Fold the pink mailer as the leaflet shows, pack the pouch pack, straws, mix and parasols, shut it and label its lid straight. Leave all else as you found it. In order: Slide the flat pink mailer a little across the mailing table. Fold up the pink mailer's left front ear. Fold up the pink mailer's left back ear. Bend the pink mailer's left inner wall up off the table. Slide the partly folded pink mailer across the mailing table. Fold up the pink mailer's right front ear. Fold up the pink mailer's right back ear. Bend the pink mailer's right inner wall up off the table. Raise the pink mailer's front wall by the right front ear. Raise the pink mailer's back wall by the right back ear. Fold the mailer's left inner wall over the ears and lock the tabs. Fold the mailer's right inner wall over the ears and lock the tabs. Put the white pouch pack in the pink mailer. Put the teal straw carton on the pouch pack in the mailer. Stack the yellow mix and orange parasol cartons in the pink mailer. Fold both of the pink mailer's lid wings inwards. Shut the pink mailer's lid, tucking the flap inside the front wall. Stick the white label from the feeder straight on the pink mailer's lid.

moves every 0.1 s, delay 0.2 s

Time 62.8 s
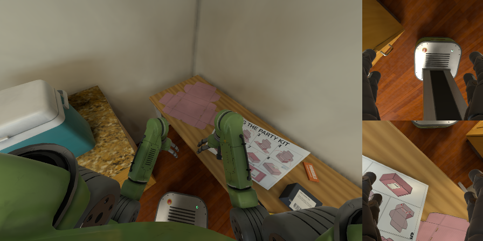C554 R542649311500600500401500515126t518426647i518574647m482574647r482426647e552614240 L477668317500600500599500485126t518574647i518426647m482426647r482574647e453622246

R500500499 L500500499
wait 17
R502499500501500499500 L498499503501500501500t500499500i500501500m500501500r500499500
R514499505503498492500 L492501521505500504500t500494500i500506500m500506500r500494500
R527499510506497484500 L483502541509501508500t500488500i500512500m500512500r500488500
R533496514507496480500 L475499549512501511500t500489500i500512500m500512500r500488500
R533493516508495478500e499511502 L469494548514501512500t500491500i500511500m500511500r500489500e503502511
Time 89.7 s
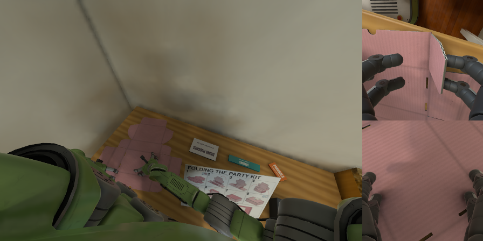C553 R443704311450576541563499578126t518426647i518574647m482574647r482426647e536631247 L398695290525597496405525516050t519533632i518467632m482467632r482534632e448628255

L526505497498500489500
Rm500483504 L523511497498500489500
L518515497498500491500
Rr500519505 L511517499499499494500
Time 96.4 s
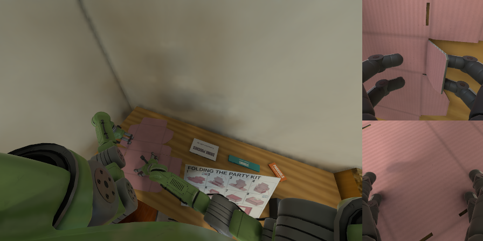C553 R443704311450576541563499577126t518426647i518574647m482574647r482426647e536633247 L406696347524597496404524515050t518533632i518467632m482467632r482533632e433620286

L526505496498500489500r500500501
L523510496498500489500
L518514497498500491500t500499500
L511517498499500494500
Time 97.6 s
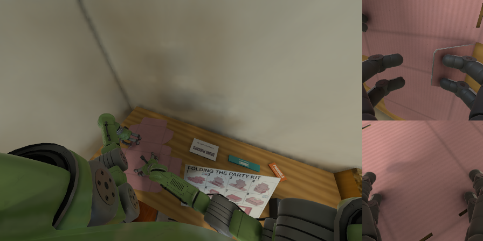C553 R443704311450576541563499577126t518426647i518574647m482574647r482426647e536633246 L416692345533594495407534515050t518533632i518467632m482467632r482533632e435618283

L453497483501500506500
L451502481500500506500
L451505481500500505500
Rm500488504 L453508481501500505500
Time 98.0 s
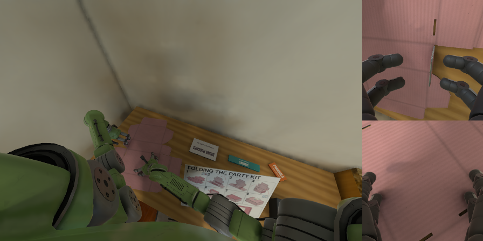C553 R443704311450576541563499577126t518426647i518574647m482574647r482426647e536633246 L398686339522597497404522515050t518533631i518467632m482467632r482533632e430617281

L454513480
L455517481500500504500
L458523483
Rr500513504 L463528485500500503500
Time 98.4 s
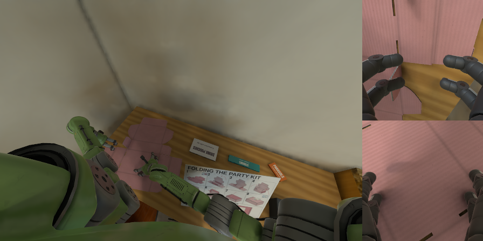C553 R443704311450576541563499577126t518426647i518574647m482574647r482426647e536633247 L377691330517598498403517515050t518533631i518467632m482467632r482533632e422619281

L474530490
L488530496
Rm500488504 L498526500
L502520501
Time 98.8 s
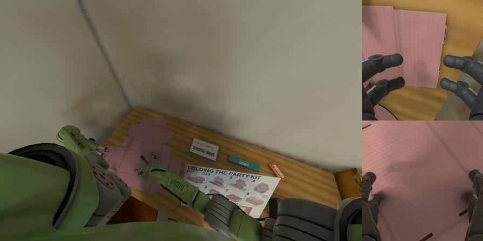C553 R443704311450576541563499577126t518426647i518574647m482574647r482427647e536633246 L363702324515599498402515515050t518533631i518467632m482467632r482533632e414621282

L504513501
L506506500
Rm500489504 L507501500
L508501499t500500501r500500501
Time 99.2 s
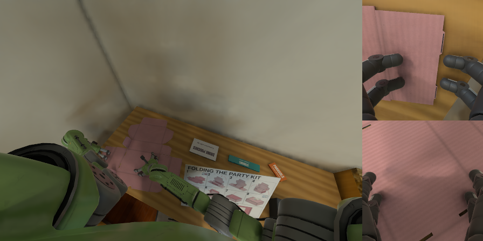C553 R443704311450576541563499577126t518426647i518574647m482574647r482427647e536633246 L364710324514599498402514515050t518533631i518467632m482467632r482533631e414622282

Rr500512505 L506501499
Rr500512504
Rr500512504 Lt500497500
Rm500489503 Lr500498500
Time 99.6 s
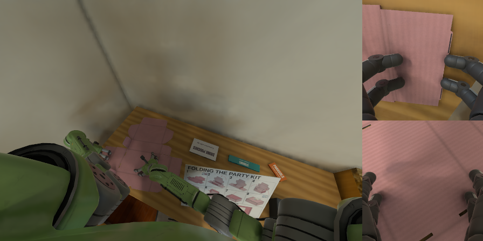C553 R443704311450576541563499577126t518426647i518574647m482574647r482427647e536633247 L366710324513599498402513515052t518535632i518467632m482467632r482535632e416623281

Lr500497500
Rr500511504 L503501500t500496499
L504500500500501500500
L505499499500501501500t500496499
Rr500511503 L505498499500500503500t500495499r500497499
L506497499501500506500r500496499
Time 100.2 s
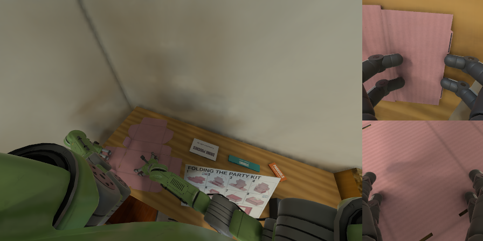C553 R443704311450576541563500578126t518426647i518574647m482574646r482427647e537632246 L366709324512599498402512516052t518535633i518467632m482467632r482535633e417624281

Rm500489504 L507496499501500508500t500494498
L508495499502500511500t500493498r500495499
Rr500510503 L509494499502500513500r500494498
L510493498502500515500t500492497
